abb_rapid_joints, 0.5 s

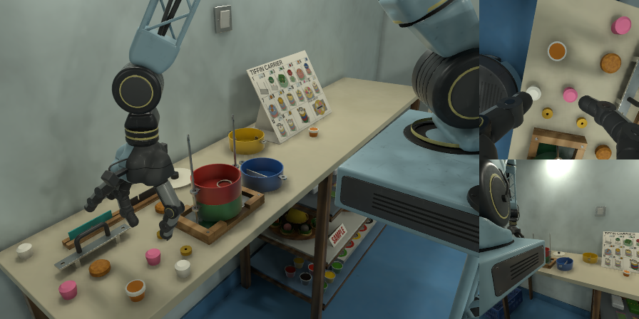R joints -34 32 10 118 -5 25 34, 490 413 145, 3 10 -99, 97 22 5, 60, tips 0 -47 176, 30 124 157, 0 36 178, -30 125 157. Torso joints 557. Base. Camera -72 759 592, 59 -67 -45, -76 -64 -4
MoveAbsJ [-34.3,32.4,9.9,117.9,-5.2,24.8,34.3], vmax, fine, tool0;
g_MoveTo 59.5;
Set_thumb [0.0,-47.1,176.2];
Set_index [30.3,124.4,156.8];
Set_middle [0.0,35.8,178.1];
Set_ring [-30.3,124.8,156.6];
Set_torso [557.0];
Set_base [0.0,0.0,0.0];

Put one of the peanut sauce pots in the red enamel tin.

MoveAbsJ [-40.4,37.7,7.9,114.1,-5.6,22.5,38.8], vmax, fine, tool0;
g_MoveTo 50.0;
Set_thumb [0.0,-37.8,176.2];
Set_index [30.3,125.4,156.8];
Set_middle [0.0,34.7,177.1];
Set_ring [-30.3,125.1,157.4];
